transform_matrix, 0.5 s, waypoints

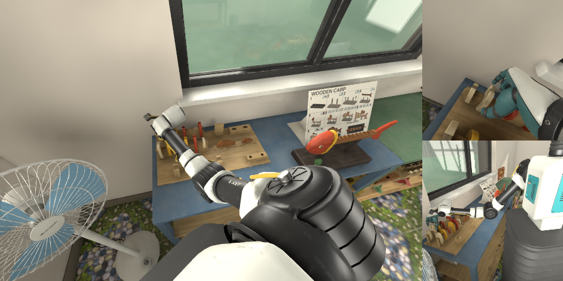R 655 -307 126, 20 15 -97, 86 -49 10, 45, tips 15 5 125, 16 88 126, 6 43 74, -10 40 66, -21 39 60. Base. Head -43 49. Camera 50 -57 740, 48 -45 -76, -68 -73 0
matrix: 0.464 0.864 0.196 0.655 0.857 -0.494 0.147 -0.307 0.223 0.100 -0.970 0.126; gripper: 0.045; thumb: 0.015 0.005 0.125; index: 0.016 0.088 0.126; middle: 0.006 0.043 0.074; ring: -0.010 0.040 0.066; little: -0.021 0.039 0.060
base: 0.000 0.000 0.000
head: -0.750 0.855

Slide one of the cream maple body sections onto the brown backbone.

matrix: 0.482 0.868 0.116 0.657 0.847 -0.496 0.191 -0.307 0.224 0.006 -0.975 0.098; gripper: 0.036; thumb: 0.014 0.011 0.125; index: 0.015 0.080 0.126; ring: -0.010 0.041 0.066; little: -0.021 0.039 0.059
